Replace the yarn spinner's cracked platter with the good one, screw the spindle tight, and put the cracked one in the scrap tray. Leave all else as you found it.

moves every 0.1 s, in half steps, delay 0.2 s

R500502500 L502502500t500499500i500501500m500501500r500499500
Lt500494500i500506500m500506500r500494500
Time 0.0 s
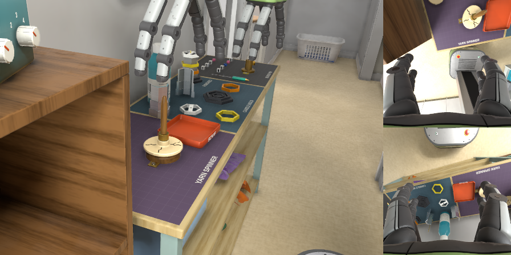C526 R538542440500600500445500417126t518426647i518574647m482574647r482426647e613495430 L498533372500600500555500583126t518574647i518426647m482426647r482574647e568493347

L500502502t500488500i500512500m500512500r500488500
L498504504500502500500t500489500i500512500m500512500r500488500
L499506506500504500500t500491500i500511500m500511500r500489500
L499508508500504500500t500494500i500511500m500511500r500489500
L499508510500504500500t500495500i500511500m500511500r500489500
L499510512500506500500t500495500i500511500m500511500r500489500
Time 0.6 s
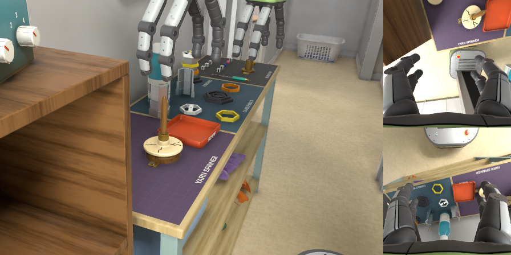C526 R538542440500600500445500417126t518426647i518574647m482574647r482426647e613495430 L498534372500600500556500583105t518561647i518440647m482440647r482560647e567493347

L498512516500508500500t500493500i500511500m500511500r500489500e496496502
L496512518500510500500t500492500i500511500m500511500r500489500e496494502
Re500500500 L496514520500510502500t500491500i500512500m500512500r500488500e494494503
R502502500e500504500 L496516522500512502500t500491500i500512500m500512500r500488500e494496503
L496516524502512500500t500491500i500512500m500512500r500488500
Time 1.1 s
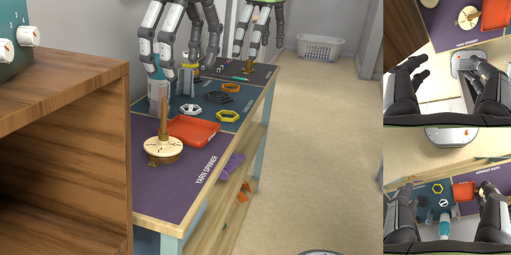C526 R538542440500600500445500417126t518426647i518574647m482574647r482426647e613494430 L497536376500600500561500579081t518552647i518455647m482455647r482545647e566492348

L495516527502512500500t500492500i500512500m500512500r500488500
L495518527500512500500t500489500i500506500m500506500r500494500
L494518525500512502500t500488500i500505500m500505500r500495500
L496518524500512500500t500488500
L495518527500512500500t500495499i500510498m500510498r500490498
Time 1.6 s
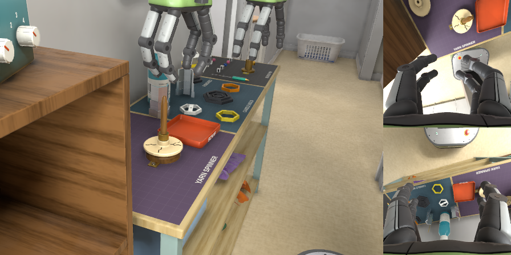C526 R538542440500600500445500417126t518426647i518574647m482574647r482426647e613495430 L496540382500600500569500573050t518538647i518472647m482472647r482528647e563493350

L495518527502514500500t500487495i500523492m500523492r500477492
L494518525502514500500t500495499i500504499m500504499r500496499
L494518525500512502500t500500501i500492502m500492502r500508502
L497518526500512502500
L495516527500512500500t500503501
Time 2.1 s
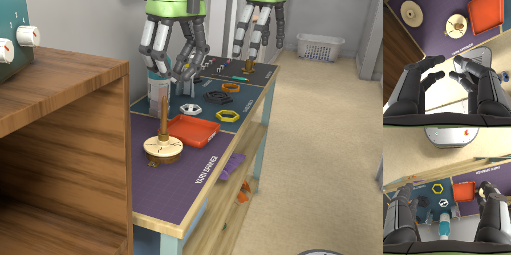C526 R538542440500600500445500417126t518426647i518574647m482574647r482426647e613495430 L494545390500600500578500563014t518519644i518489643m482489643r482511643e559494352

L495518527502512500500
L495518527502514500500
L496518524500512500500
L494514525500512502500
L496514520500510502500
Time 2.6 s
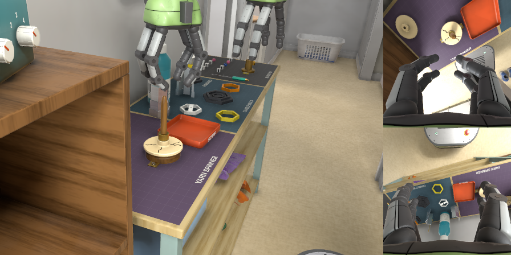C526 R538542440500600500445500417126t518426647i518574647m482574647r482426647e613495430 L492549397501600500584500553032t518524646i518476647m482476647r482524647e556495355

L496512518502510500500
L498512516502508500500
L497510514500506500500
L499508512500506500500
L499506508
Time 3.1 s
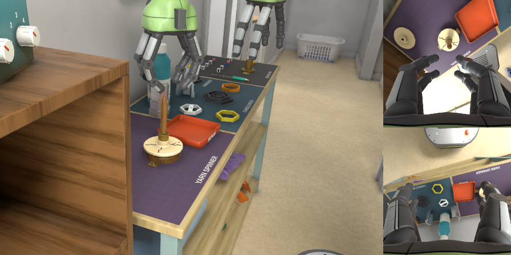C526 R538542440500600500445500417126t518426647i518574647m482574647r482426647e613495430 L491552403500600500589500545032t518524646i518476647m482476647r482524647e553496358

L500506504500502500500
L500504504500502502500
hold
L500502500
hold
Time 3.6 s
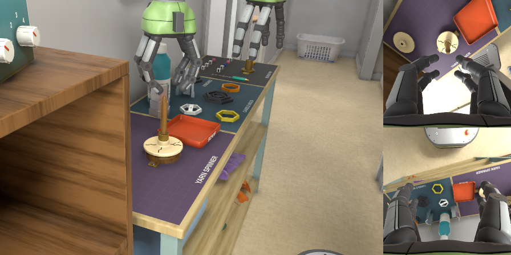C526 R538542440500600500445500417126t518426647i518574647m482574647r482426647e613495430 L490554405500600500591500542032t518524646i518476647m482476647r482524647e552496359

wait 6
L502502500
hold
hold
L502504500
L502516500
L502530502
L502552502
L504572500
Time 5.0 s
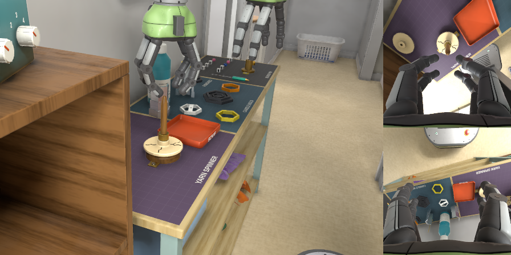C526 R538542440500600500445500417126t518426647i518574647m482574647r482426647e613495430 L490556405500600500591500542032t518524646i518476647m482476647r482524647e552496359

L504584500502500500500
L502582500t500498500i500503500m500503500r500497500
L500570500t500495500i500505500m500505500r500495500
L502556500i500505500m500505500r500495500
L502542500t500495500i500505500m500505500r500495500
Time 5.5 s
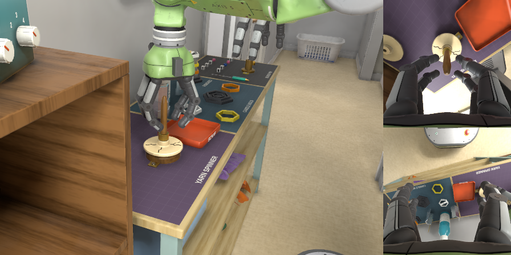C526 R538542440500600500445500417126t518426647i518574647m482574647r482426647e613495430 L491575405500600500591500542030t518523646i518477647m482477647r482523647e552501360

L502532500t500495500i500505500m500505500r500495500
L502518498i500501500m500505500r500495500
Lt500501500m500505500r500495500
Lt500501500m500505500r500495500
Lm500505500r500495500
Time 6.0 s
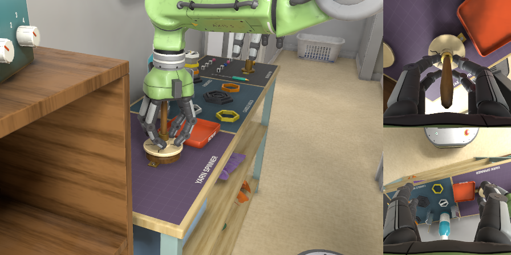C526 R538542440500600500445500417126t518426647i518574647m482574647r482426647e613495430 L491583405500600500591500542020t518517647i518481647m482485647r482515647e551503360

Lm500505500r500495500
Lm500505500r500495500
Lm500505500r500495500
Lt500493498i500510497m500509496r500491496
Lt500480491i500529486m500526484r500474484
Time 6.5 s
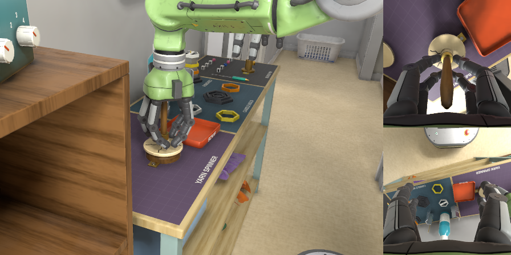C526 R538542440500600500445500417126t518426647i518574647m482574647r482426647e613495430 L491583405500600501591500542021t518518647i518481647m482492647r482508647e551503360

Lt500469482i500544472m500539469r500461469
Lt500467479i500547466m500542464r500458464
Lt500467480
hold
L500500500
L500500500500502500500
hold
L500500500500498500500
L502500502500482500500
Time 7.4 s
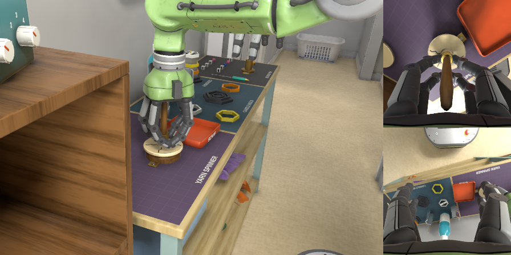C526 R538542440500600500445500417126t518426647i518574647m482574647r482426647e613495430 L491583405500600500591500542015t518514645i518484646m482496645r482504645e551503360

L504500502500464500500
L506500503500446500500
L509502505500434500500
L507502507500430500500
L507500507500430500500
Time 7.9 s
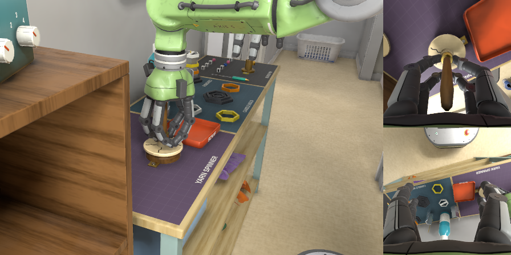C526 R538542440500600500445500417126t518426647i518574647m482574647r482426647e613495430 L491583406500600500582500557015t518514645i518484646m482496645r482504645e551503360

L505500508500440500500
L503502506500452500500
L502500502500472500500
hold
hold
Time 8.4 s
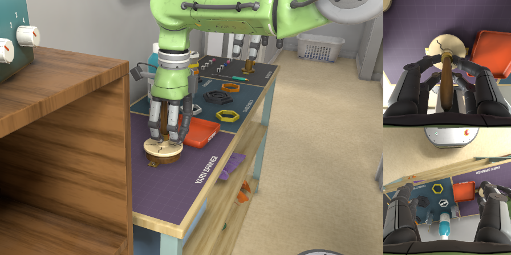C526 R538542440500600500445500417126t518426647i518574647m482574647r482426647e613495430 L493583408500600500534500594015t518514645i518484646m482496645r482504645e551504361

L500502502500470500500
L501502508500438500500
L501502512500408500500
L497502514500388500500
L493502515498378500500
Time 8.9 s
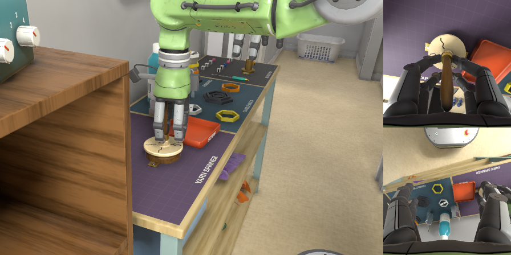C526 R538542440500600500445500417126t518426647i518574647m482574647r482426647e613495430 L493583409501600500509500600015t518514645i518484646m482496645r482504645e551504361

L491500513498378500500
L489500511500376500500
L485502508500376500500
L484502504500376500500
L484500500498378500500
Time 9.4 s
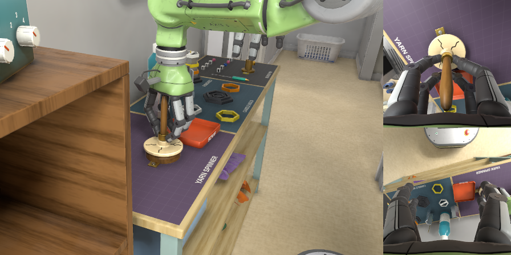C526 R538542440500600500445500417126t518426647i518574647m482574647r482426647e613495430 L491583413500600500417500556015t518515645i518484646m482496645r482504645e548504364

L485500495498376500500
L485502491500376500500
L489500487500376500500
L490500485500378500500
L494502482500378500500
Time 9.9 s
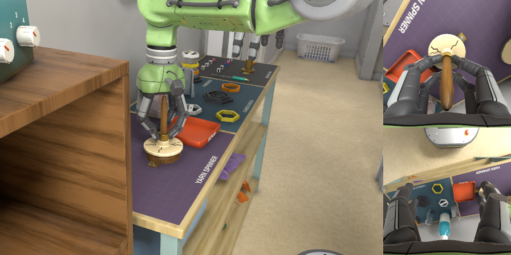C526 R538542440500600500445500417126t518426647i518574647m482574647r482426647e613495430 L486583413500600500414500449015t518514645i518484646m482496645r482504645e545504366

L498500482500378500500
L502500482500376500500
L506500481500376500500
L510500483500376498500
L513500485500380498500
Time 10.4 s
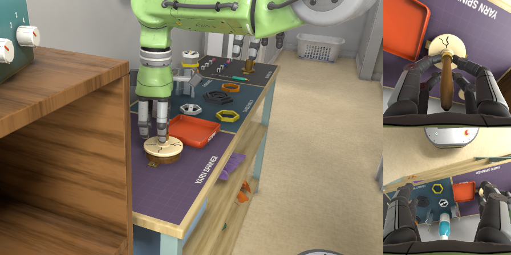C526 R538542440500600500445500417126t518426647i518574647m482574647r482426647e613495430 L484583409500600500497500400015t518514645i518484646m482496645r482504645e545505364

L513500489500398500500
L511500493500420500500
L508500497500454500500
hold
hold
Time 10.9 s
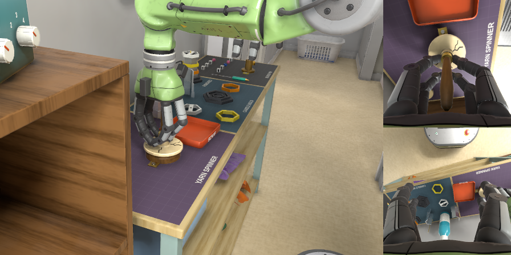C526 R538542440500600500445500417126t518426647i518574647m482574647r482426647e613495430 L486583405500600500587500451015t518514645i518484646m482496645r482504645e548507361

hold
Lt500482492i499527488m500524486r500476486
Lt499500500i500501500m500501500r500499500
L500502500500502500500t500501500i500499500m500499500r500501500
L500500500500504500500t500501500i500499500m500499500r500501500
L498490502500518500500t501501499i500499499m500499499r500501499
L496476502500536500500t500499499i500501499m500501499r500499499
